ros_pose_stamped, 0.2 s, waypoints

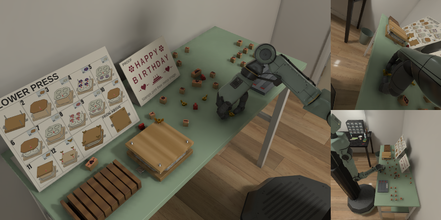R 363 250 -1, 0 2 -100, 11 99 2, 15, tips 22 32 129, 23 80 131, 8 52 89, -14 49 79. Base. Camera -182 921 823, 60 -41 -69, -57 -82 -1
pose: {position: {x: 0.3626, y: 0.2497, z: -0.0011}, orientation: {x: -0.054, y: -0.998, z: -0.010, w: 0.000}}
gripper: {position: 0.0147}
thumb: {thumb_x: 0.0220, thumb_y: 0.0324, thumb_z: 0.1287}
index: {index_x: 0.0233, index_y: 0.0801, index_z: 0.1308}
middle: {middle_x: 0.0082, middle_y: 0.0524, middle_z: 0.0893}
ring: {ring_x: -0.0137, ring_y: 0.0489, ring_z: 0.0794}
base: {forward: 0.0000, left: 0.0000, turn_left: 0.000}

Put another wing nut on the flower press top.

pose: {position: {x: 0.3625, y: 0.2495, z: -0.0010}, orientation: {x: -0.054, y: -0.998, z: -0.010, w: 0.000}}
gripper: {position: 0.0100}
thumb: {thumb_x: 0.0220, thumb_y: 0.0364, thumb_z: 0.1287}
index: {index_x: 0.0233, index_y: 0.0756, index_z: 0.1308}
middle: {middle_x: 0.0082, middle_y: 0.0524, middle_z: 0.0895}
ring: {ring_x: -0.0137, ring_y: 0.0489, ring_z: 0.0795}
